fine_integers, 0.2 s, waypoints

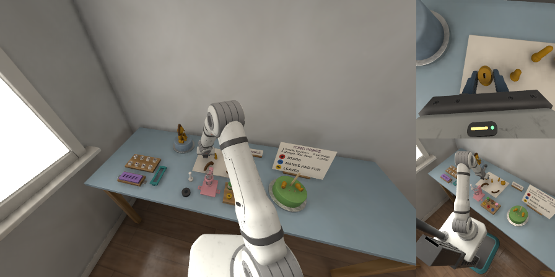R 672 186 48, 50 1 -87, 1 -100 -1, 34. Base. Camera 8 153 778, 75 2 -66, 3 -100 0
67214,18554,4772,-30266,-144,-8093,3353,0,0,0

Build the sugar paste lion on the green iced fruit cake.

66441,16901,8007,-30359,460,-8127,3249,16,0,2
